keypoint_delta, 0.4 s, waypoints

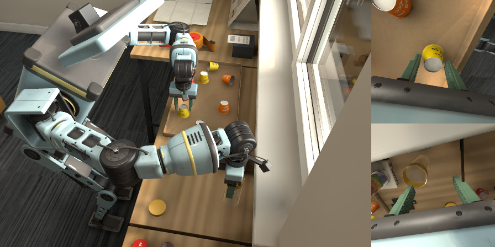R 138 829 528, 0 100 1, -17 1 -99, 78. L -9 954 987, 0 100 0, -99 0 14, 49. Base. Camera 1002, 0 73 68, 100 0 0

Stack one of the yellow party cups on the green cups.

R500500500 L500502500509500499493500501 B500500500
